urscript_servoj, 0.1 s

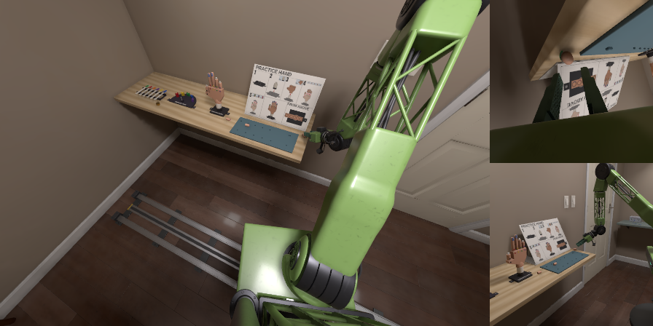R joints 19 46 138 135 58 2, 745 -78 45, 72 39 -57, -43 90 8, 32. Torso joints 574. Base. Camera 10 204 725, 57 7 -82, 12 -99 0
servoj([0.3257, 0.7978, 2.4154, 2.3537, 1.0160, 0.0324])
rq_move(176)
set_torso([0.574])
set_base([0.000, 0.000, 0.0000])

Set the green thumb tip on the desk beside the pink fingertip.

servoj([0.3359, 0.8580, 2.4106, 2.3434, 1.1526, 0.0309])
set_base([0.000, 0.000, 0.0003])
